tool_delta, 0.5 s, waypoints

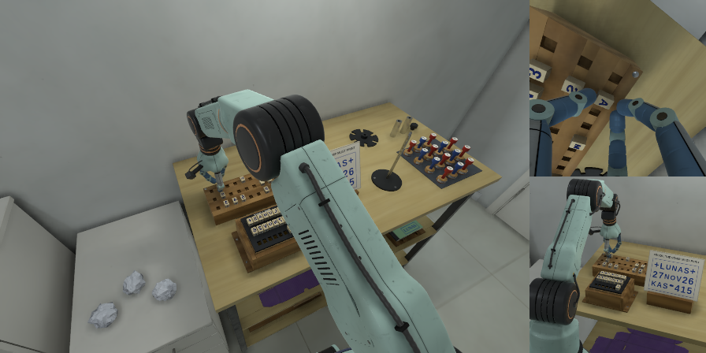R -162 624 571, -4 100 8, -42 -9 91, 18, tips 0 -35 147, 7 4 147, -7 3 146. Base. Camera 705, 0 73 69, 100 0 0

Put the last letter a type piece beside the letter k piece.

R500499507500500500498t500499499i498500499m502499499 B500500500
